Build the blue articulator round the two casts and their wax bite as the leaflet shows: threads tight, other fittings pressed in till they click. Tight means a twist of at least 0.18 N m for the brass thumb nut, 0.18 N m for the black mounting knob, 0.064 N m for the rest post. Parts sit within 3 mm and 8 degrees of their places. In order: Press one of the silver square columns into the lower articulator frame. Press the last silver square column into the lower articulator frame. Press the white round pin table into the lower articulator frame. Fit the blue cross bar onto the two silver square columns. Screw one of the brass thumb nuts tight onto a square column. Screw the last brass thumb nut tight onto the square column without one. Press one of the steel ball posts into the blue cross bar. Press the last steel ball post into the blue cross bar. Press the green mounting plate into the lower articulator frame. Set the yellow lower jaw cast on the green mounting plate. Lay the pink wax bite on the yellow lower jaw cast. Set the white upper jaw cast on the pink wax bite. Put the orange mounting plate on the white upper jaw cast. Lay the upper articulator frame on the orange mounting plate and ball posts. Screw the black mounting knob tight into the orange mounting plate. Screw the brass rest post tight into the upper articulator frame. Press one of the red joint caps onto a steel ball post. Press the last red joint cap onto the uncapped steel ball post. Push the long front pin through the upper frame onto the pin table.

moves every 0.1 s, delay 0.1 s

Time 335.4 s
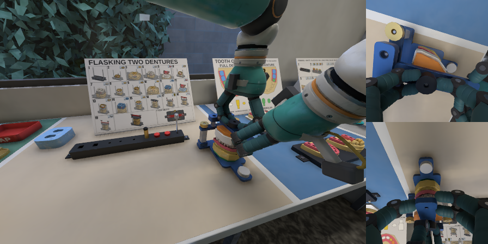C527 R539541303487585551403501475025t500477629i512519631m488520630e610520245 L535539320499600500542500409020t500520628i512484629m488482630e472471282 E500528

Li500508497m500512494
hold
Lt500490495i500507498m500510495
Rt500505499i500495497 Lt500496498i500503499m500504498
Lt500501500i500499500m500500501
Lt500502500i500498500m500498500
Lt500503500i500497500m500497500
Lt500504500i500496499m500496499
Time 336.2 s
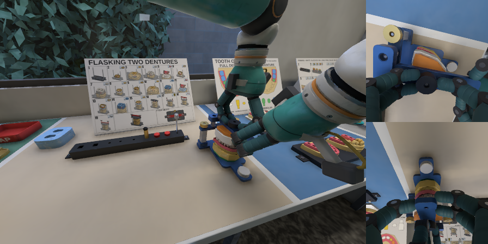C527 R539541303487585551403501475025t500477630i512518630m488519630e610520245 L535538320499600500541500409025t500523629i512482630m488480630e472471282 E500528

Lt500506502i500494500m500494500
Lt500503500m500494500
Lt500501500i500496501m500497500
hold
hold
hold
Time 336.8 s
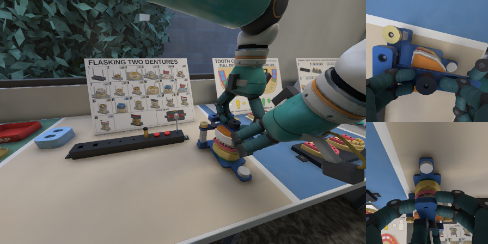C527 R539541303487585551403501475026t500476630i512519631m488520631e610520245 L535539320499600500540500409035t500527629i512475630m488474630e472471282 E500528

Rt500503499i500497499m500496499
Rt500501500i500499500m500499500
Rt500499500i500501500m500501500
Rt500497500i500503500m500503500
Rt500496500i500504499m500504499
Rt500494500i500507500m500507500
Rt500494499i500509500m500508500
hold
Rt500498500m500504500
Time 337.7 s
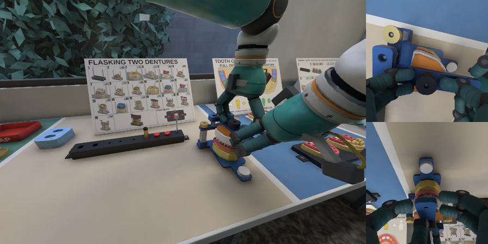C527 R539541303487585551403501475042t500469629i512528631m488529631e610520245 L535539320499600500540500409035t500527629i512475630m488474630e472471282 E500528

Ri500502500
R500496500 L500495500t500502500i500497500m500498500
R500486500 L499481500
R501477500498500500500t500505500i500494500m500493500 L499465500
R502476500494501499500t500510500i500490500m500490500e497485520 L498451499500498500500
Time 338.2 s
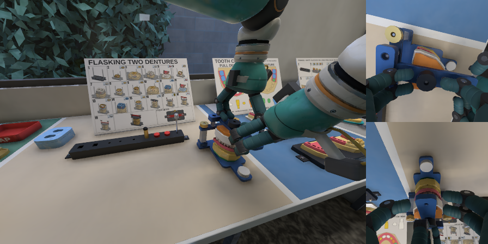C527 R539535303487585550403500475043t500469630i512529631m488529631e610518248 L534531320499600500540500409039t500528629i512473630m488472630e471467283 E500528

R504480500490501498500t500506500i500495500m500495500e499477524 L491445497500497500500
R507487499487500497500t500503500i500495500m500495500e503472522 L477447493500496500500
R510491499485500496500t500501500i500497500m500497500e505471518 L462457489499496500500
R511494498484500496500t500502500e504472515 L449474485499496500500
R511496497484500496500t500503499e504473513 L441488482499496500500
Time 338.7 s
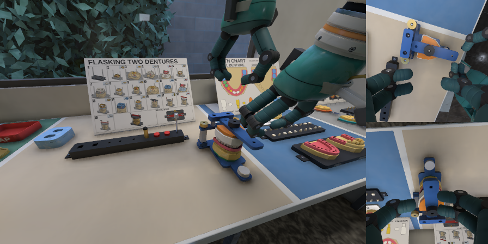C527 R543528301492595529403500475027t500476630i512521631m488521631e611503258 L519506316500600501547501412039t500528629i512472630m488472630e451452286 E500528

R511498497484500496500t500501498i500498499m500498499e504475511 L438497481499496500500
R511498497485501496500t500501500i500499500m500499500e503475510 L438500481499496500500
R511498497485501496500t500501500i500499500m500499500e502477508 L438501480499496500500
R510499498487500497500i500501500m500501500e501482507 L437502480499496501500
R505499499493500499500e501490503 L437501481499496501500
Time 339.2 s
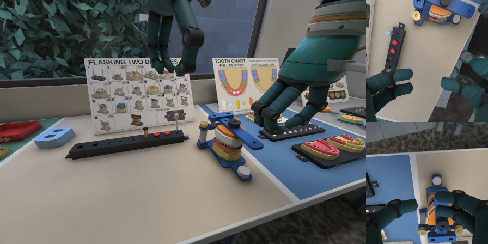C527 R549528299499600502403500475024t500479629i512519630m488519630e613491263 L486505305500600502553501415039t500528629i512472630m488472630e415451282 E500528

L438502481498496500500
L438501481499496500500
L437502481499496500500
L438501481499496500500
L438500481499496501500
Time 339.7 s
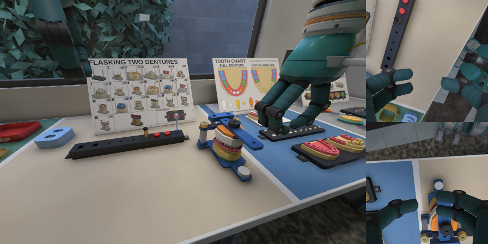C527 R550528299499600500403499475024t500479629i512520630m488520630e613491263 L455505296501600501559500419039t500528629i512472630m488472630e385451262 E500528

L439500481499496501500
L440501482500496500500
L442501483500496500500
L446500484499497500500
L455500486499497500500
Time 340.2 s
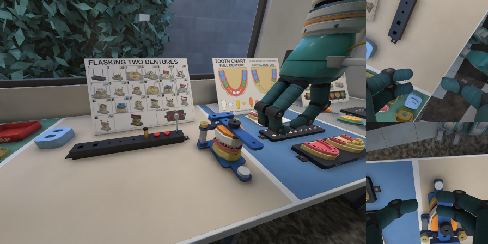C527 R550528299499600500403499475025t500479629i512520630m488520630e613491263 L423506286501600501565500424039t500528629i512472630m488472630e368447232 E500528

L468500490
L485500496500499501500
hold
hold
L500500500
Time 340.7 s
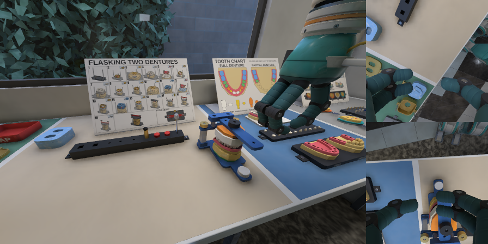C527 R550528299499600500403499476025t500479629i512520630m488520630e613491264 L412506283500600500566500425039t500528629i512472630m488472630e366445224 E500528

R500500500 B501499503
B506494515
B513486532
B520479548
B524474558
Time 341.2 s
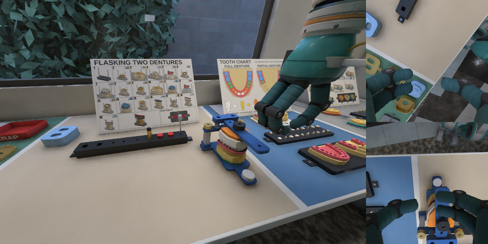C528 R546527303500600500404500472025t500479629i512520630m488520630e611491274 L408506281500600500569500428039t500528629i512472630m488472630e366445219 E500528

B525473561
B522476555
B517482543
B511489527
hold
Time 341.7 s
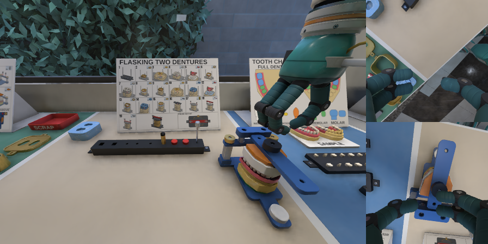C528 R546529302499600500404499472025t500479629i512520630m488520630e610492270 L409507281500600500569500428039t500528629i512472630m488472630e365446220 E500528

hold
hold
hold
hold
hold
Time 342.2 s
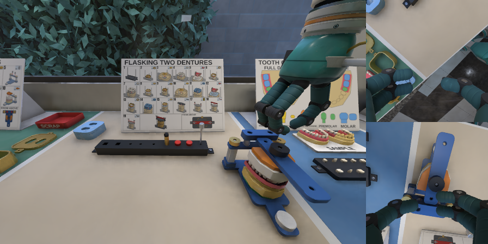C528 R544528299499600500403499475025t500479629i512520630m488520630e607491263 L406506282500600500567500425039t500528629i512472630m488472630e360445224 E500528

hold
hold
R487502505500490500500e493491509
R474504511500478500500e484482519
R463506516500465500500e474483525
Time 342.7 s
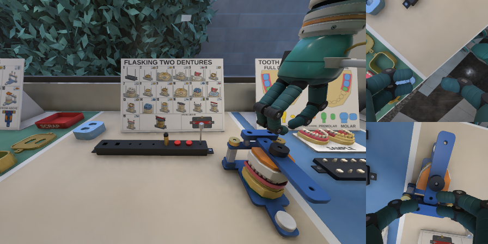C528 R540529300499600500406499465024t500479629i512520630m488520630e604487267 L406506282500600500567500425039t500528629i512472630m488472630e360445223 E500528

R456507519500456500500
R452507521501452500500
R452508521501451500500
R452508520501450500500
R452507520501450501500
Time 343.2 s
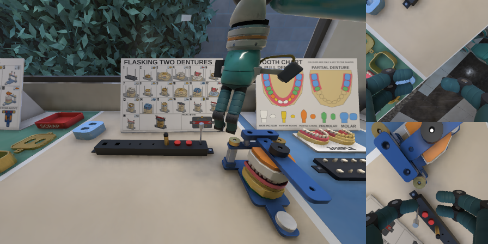C528 R516532310500600499463499407025t500479629i512520630m488520630e581484280 L406506282500600500567500425039t500528629i512472630m488472630e360445223 E500528

R452507521501451501500
R452508521501450500500
R453510520501451500500
R456512519501453500500
R464515516501458500500
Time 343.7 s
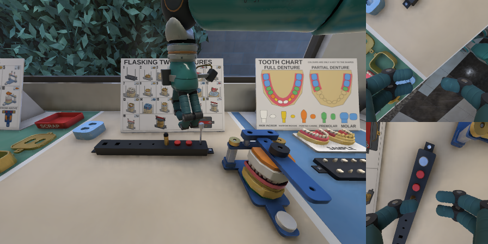C528 R487538322500600499559499419025t500479629i512520630m488520630e553481285 L406506282500600500567500425039t500528629i512472630m488472630e360445223 E500528

R475517511501467500500
R488512506501481500500
R496504502
hold
hold
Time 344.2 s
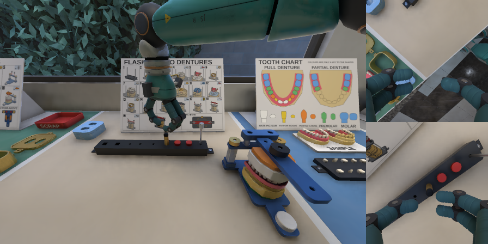C528 R480543325501600500581500442025t500479629i512520630m488520630e544482284 L406506282500600500567500425039t500528629i512472630m488472630e360445223 E500528

R503512500500500501500
R504522500
R503524500
R501517500
R500510500
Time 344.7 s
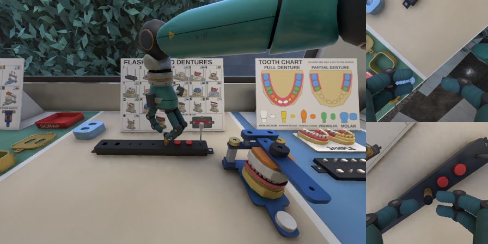C528 R482551325500600500581500442025t500479629i512520630m488520630e544486284 L406506282500600500567500425039t500528629i512472630m488472630e360445223 E500528

hold
hold
Rt500504500i500496500m500496500
Rt500505500i500495500
Rm500495500
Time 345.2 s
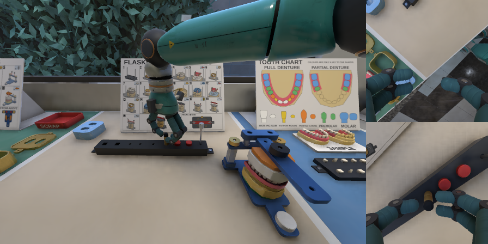C528 R481552325500600500581500442017t500483629i512517630m488517630e544487283 L406506282500600500567500425039t500528629i512472630m488472630e360445223 E500528

Rt500503500i500495500m500495500
Rt500502500i500495500m500495500
Rt500503500i500495500m500495500
Rt500503500i500495500m500495500
Rt500504500i500495500m500495500
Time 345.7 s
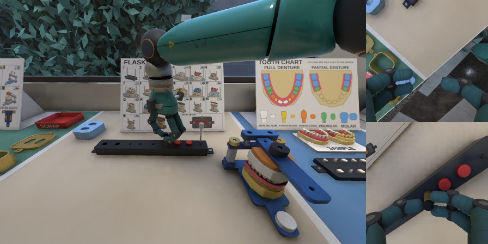C528 R481552325500600500581500442008t500486629i512511630m488511630e544487283 L406506282500600500567500425039t500528629i512472630m488472630e360445223 E500528

Rt500504500i500495500m500495500
Rt500499500i500499500m500499500
Rt500501498i500499498m500499498
Rt500504496i500497497m500497497
Rt500506496i500496497m500496497
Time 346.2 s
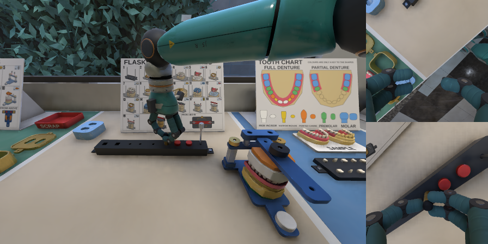C528 R481552325500600500581500442004t500488628i512509630m488508630e544487283 L406506282500600500567500425039t500528629i512472630m488472630e360445223 E500528

hold
Rt500505498i500496499m500496499
hold
hold
Rt500505498i500495498m500495498
hold
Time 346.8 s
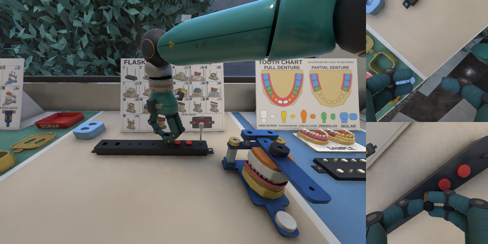C528 R481552325500600500581500442002t500488629i512508630m488508630e544487283 L406506282500600500567500425039t500528629i512472630m488472630e360445223 E500528

R500498500
R500489500500499500500
R500477500500494500500
R501464500500478500500
R504455499500461500500
R511452496500453500500
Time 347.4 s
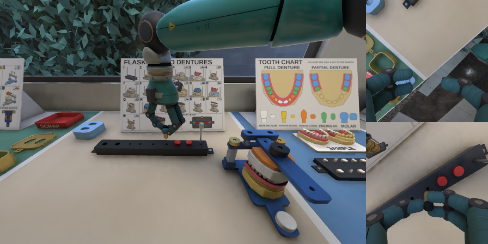C528 R482538325499600500595501470002t500488629i512508630m488508630e547478285 L406506282500600500567500425039t500528629i512472630m488472630e360445223 E500528

R520456492500451499500
R531467488500450499500e537486502
R540478485500449499500
R546490483500449499500
R548496481499449499500
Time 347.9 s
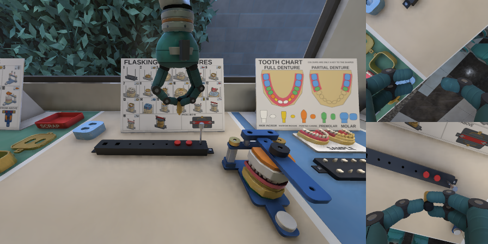C528 R497522319500600502586499552002t500488629i512507630m488508630e568471285 L406506282500600500567500425039t500528629i512472630m488472630e360445223 E500528

R548500481499450499500
R548500482499450499500
R549500481499449499500
R548501481500450499500
R546504482500452499500
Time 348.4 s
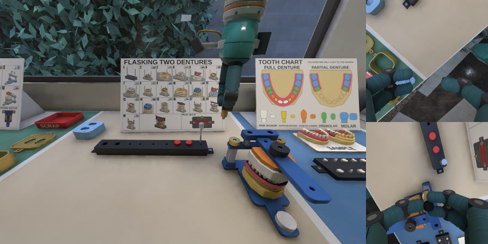C528 R524522309499600502508498600002t500488629i512507630m488508630e595470276 L406506282500600500567500425039t500528629i512472630m488472630e360445223 E500528

R541506484500456498500
R528512490499468498500
R514516495499482499500
R505512498
R501504500500498500500
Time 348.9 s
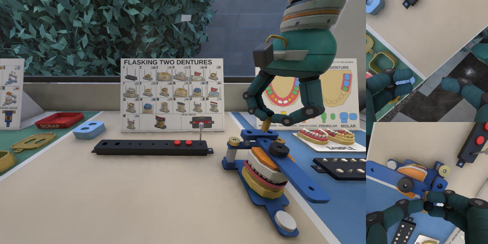C528 R539528303500600502452499588002t500488629i512507630m488508630e606471268 L406506282500600500567500425039t500528629i512472630m488472630e360445223 E500528

hold
hold
hold
R501502499
R501503498
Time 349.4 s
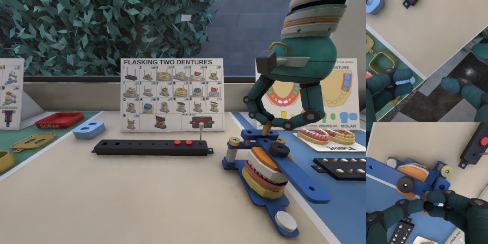C528 R539528303500600502451498587002t500488629i512507630m488508630e606471268 L406506282500600500567500425039t500528629i512472630m488472630e360445223 E500528

R502503498501500499500
R502503498
R501503498
R501503498
R501504498
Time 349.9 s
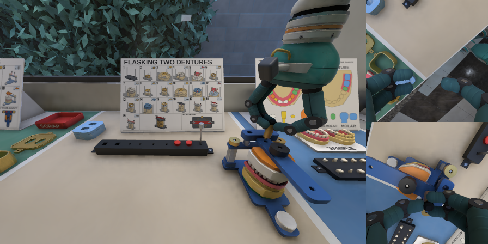C528 R540530302501600503451498587002t500488629i512507630m488508630e607472267 L406506282500600500567500425039t500528629i512472630m488472630e360445223 E500528

R501505499
R500505500
R500505500
Rm500494497
hold
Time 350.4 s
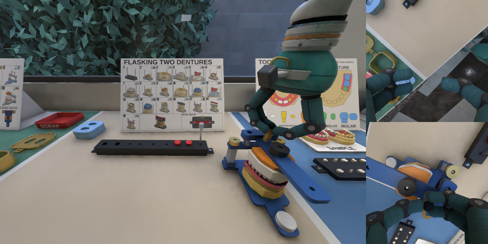C528 R540532302501600503451498587002t500489629i512507630m488508630e607473267 L406506282500600500567500425039t500528629i512472630m488472630e360445223 E500528

hold
R499501500500524500500t500504498m500495497
R499501500500549500500t500504499i500497498m500496498
R499501500500558500500t500503499i500497499
R499501500500558500500
R499502500500559500500i500498499
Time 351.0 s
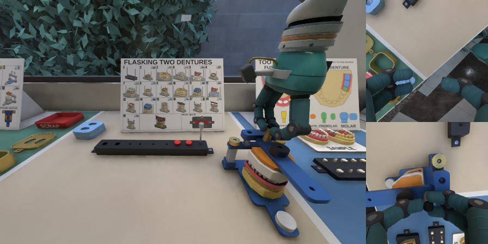C528 R540532302502600501527498596002t500488629i512507630m488508630e606475268 L406506282500600500567500425039t500528629i512472630m488472630e360445223 E500528

R499502500500559500500m500497498
R499502500500559500500t500502500
R499502501500559500500
R500501501500559500500
R500501501500559500500m500497499
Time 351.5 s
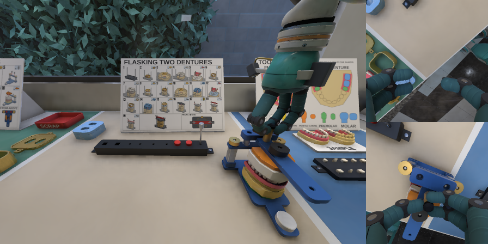C528 R540532302502600498599498510002t500488629i512507630m488508630e605477268 L406506282500600500567500425039t500528629i512472630m488472630e360445223 E500528

R500501501500559500500
R500501501500559500500t500503499
R500502501500559500500
R501502500500558500500
R501502500500559500500
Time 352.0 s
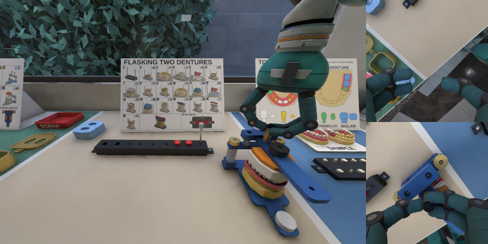C528 R540532303500600498564498423002t500488629i512507630m488508630e606479268 L406506282500600500567500425039t500528629i512472630m488472630e360445223 E500528

R501502500500559500500
R501501500500559500500
R501501500500559500500
R501502499500559500500
R501502499500559500500
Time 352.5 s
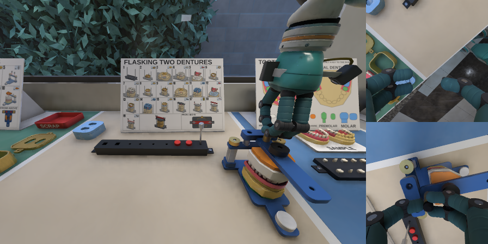C528 R540532303497600499461499408002t500488629i512507630m488508630e607482266 L406506282500600500567500425039t500528629i512472630m488472630e360445223 E500528

R501502499500559500500e502502498
R501502499500559500500
R500502499500558500500
R500502498500555500500
R500502499500535500500
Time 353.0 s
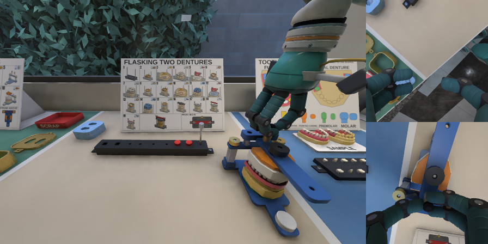C528 R540532302498600502401498490002t500488629i512507629m488508630e607483266 L406506282500600500567500425039t500528629i512472630m488472630e360445223 E500528

R500502499500513500500i500499500
hold
hold
R500500500
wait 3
Ri500499500
Rt500501499m500499499
Rt500499500i500501500m500501500
Rt500498500i500502500m500502500
Rt500497500i500504500m500503500
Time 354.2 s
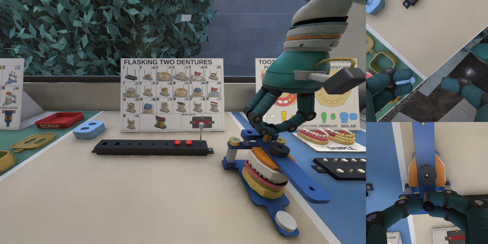C528 R540532302498600502400498501005t500487630i512508630m488509630e607484266 L406506282500600500567500425039t500528629i512472630m488472630e360445223 E500528

Rt500496500i500505500m500504500
Rt500493500i500511500m500510500
Rt500495500i500510501m500510501
Ri500506501m500506501
hold
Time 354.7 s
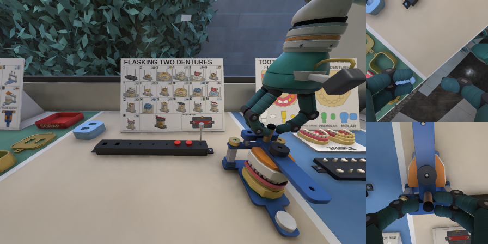C528 R540532302499600502400498501022t500480630i512519631m488519631e607484265 L406505282500600500567500425039t500528629i512472630m488472630e360445223 E500528

R500500500500499500500
R500500500500481500500
R500499500499458499500
R500499500499446499500
R499499500499443499500
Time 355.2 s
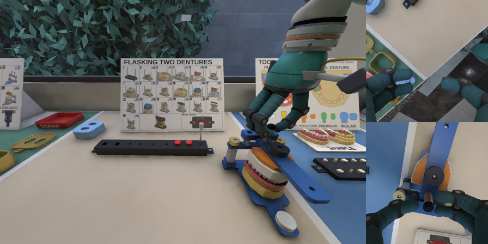C528 R540532302499600501412499452023t500480630i512519631m488519631e607482266 L406506282500600500567500425039t500528629i512472630m488472630e360445223 E500528

R499500501500443499500
R499500501500443499500
R499500500500443499500
R499500500500443500500
R500500500500443500500
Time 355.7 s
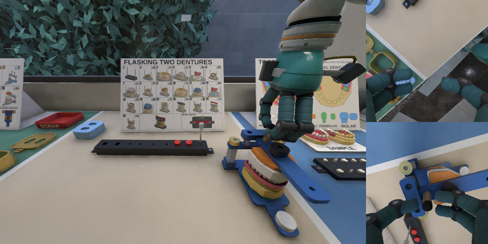C528 R540532302500600500500500400023t500480630i512519631m488519631e606480267 L406506282500600500567500425039t500528629i512472630m488472630e360445223 E500528

R500500500500443500500
R500500499500443500500
R500500499500443500500
R500500500500443500500
R500500500500443500500
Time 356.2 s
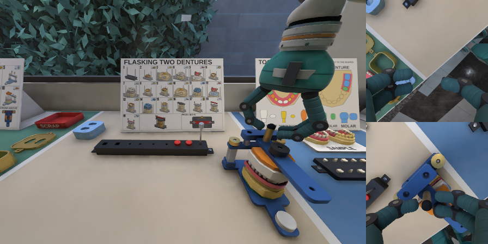C528 R540532302500600500588500452023t500480630i512519631m488519631e606478267 L406506282500600500567500425039t500528629i512472630m488472630e360445223 E500528

R500500500500443500500
R500500500500443500500
R500500500500443500500
R501500499500443500500
R501500499500443501500
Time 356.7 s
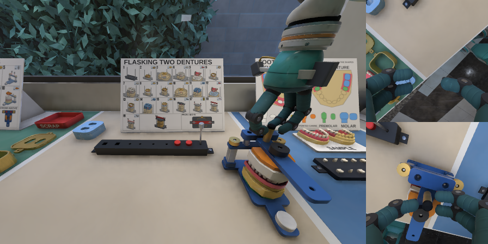C528 R540532302500600500585500553023t500480630i512519631m488519631e607477267 L406506282500600500567500425039t500528629i512472630m488472630e360445223 E500528

R500500500500443501500
R500500500500443500500
R500500500500443500500
R500500500500443500500
R501500500500443500500t500504500i500497500m500497500
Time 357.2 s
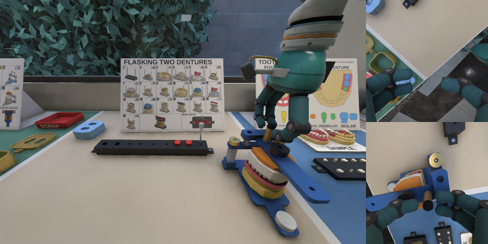C528 R540532302500600500494500600023t500480630i512519631m488519631e607475267 L406506282500600500567500425039t500528629i512472630m488472630e360445223 E500528

R501500500500443500500t500506500i500495500m500495500
R500500501500444500500i500495500m500495500
R500500501500462500500t500504500i500495500m500495500
R500500500500485500500t500503500i500495500m500495500
R500500500500497500500t500503500i500495500m500495500
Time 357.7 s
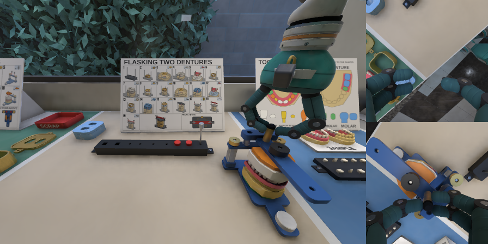C528 R540532302500600500426500568008t500486630i512512631m488512631e607475267 L406506282500600500567500425039t500528629i512472630m488472630e360445223 E500528

Rt500499500i500495500m500495500
Ri500495500m500495500
Rt500500499i500499499m500499499
Rt500503498i500499499m500499499
Rt500506497i500498498m500498498
R500500500500502500500i500497498
R500501500500519500500
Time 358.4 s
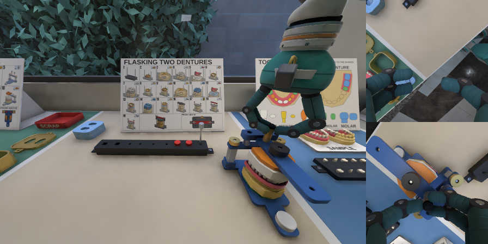C528 R540532302500600500427500568004t500487629i512509630m488509630e607475267 L406506282500600500567500425039t500528629i512472630m488472630e360445223 E500528

R500501500500542500500m500497498
R500501500500554500500t500503499i500498499m500498499
R500501500500557500500
R500500500500557500500e500499500
R500500500500558500500
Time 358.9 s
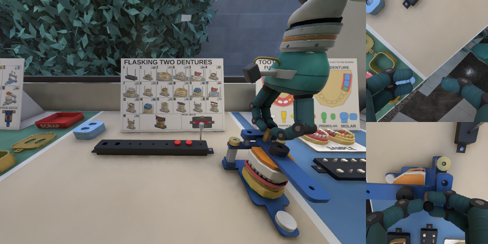C528 R540532302499600500511500599003t500488629i512508630m488508630e607476267 L406506282500600500567500425039t500528629i512472630m488472630e360445223 E500528

R500501501500558500500
R500501501500557500500
R501500500500557500500
R501500500500558500500
R501501500500557500500
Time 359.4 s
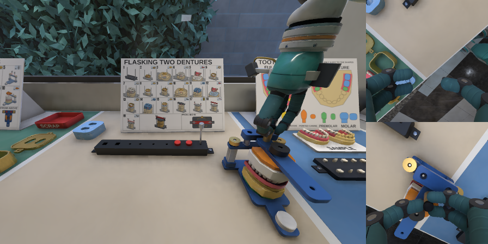C528 R540532302500600500593500537003t500488629i512508630m488508630e607477267 L406506282500600500567500425039t500528629i512472630m488472630e360445223 E500528

R501501500500557500500
R501501500500558500500
R501501500500558500500t500502499m500498499
R501501500500557500500
R501501499500557500500
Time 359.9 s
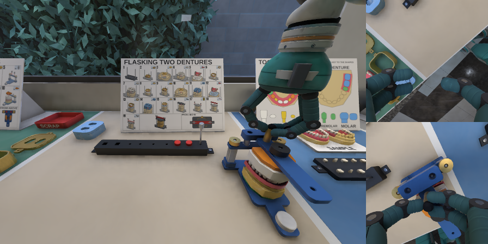C528 R540532303500600501577500436003t500488629i512508630m488508630e606479267 L406506282500600500567500425039t500528629i512472630m488472630e360445223 E500528

R501501499500558500500t500503499i500499500
R501501499500557500500
R501501499500557500500
R501501499500558500500e500501500
R501501499500558500500
